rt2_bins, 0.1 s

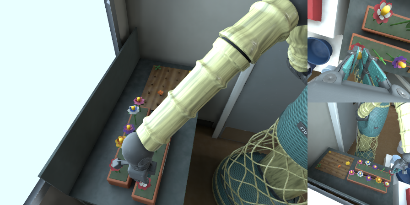R 810 0 228, 1 -1 -100, -48 -88 0, 12. Base. Camera 808 222 912, -13 -62 -78, -97 22 -2

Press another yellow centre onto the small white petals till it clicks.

0 128 128 126 128 128 128 254 128 128 128
